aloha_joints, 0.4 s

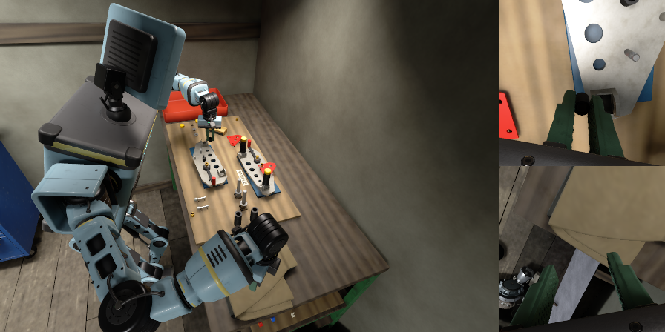R joints 108 61 -71 90 -91 106 -120, 508 -416 204, 0 0 -100, 52 86 0, 52. L joints 102 80 -82 132 -92 90 -40, 351 352 110, 1 0 -100, -100 3 -1, 15. Torso joints 450. Base. Camera 401 -733 903, 11 74 -67, 99 -8 9
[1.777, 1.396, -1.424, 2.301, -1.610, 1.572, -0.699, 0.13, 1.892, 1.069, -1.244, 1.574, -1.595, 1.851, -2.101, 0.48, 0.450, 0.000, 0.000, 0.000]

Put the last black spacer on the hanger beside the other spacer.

[1.753, 1.347, -1.415, 2.484, -1.621, 1.580, -0.470, 0.00, 1.892, 1.069, -1.244, 1.574, -1.595, 1.851, -2.100, 0.48, 0.450, 0.000, 0.000, 0.000]
